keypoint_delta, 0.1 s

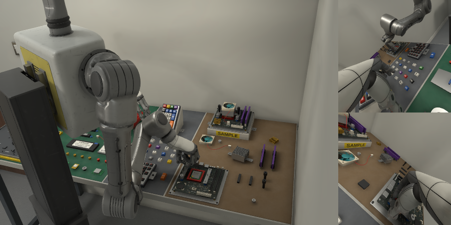R 17 840 1004, 2 100 1, 98 -1 -22, 1, tips 17 36 122, 19 59 122, 7 47 75, -11 44 66. L -215 748 1275, 1 100 0, -76 0 65, 104, tips 9 10 133, 25 -112 135, 7 -113 135, -11 -113 131. Base. Camera 880, -4 51 86, 100 7 0

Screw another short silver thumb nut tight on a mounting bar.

R497505502508499499494499490t500502500i500499501m500500499r500500499 L500500500 B500500500
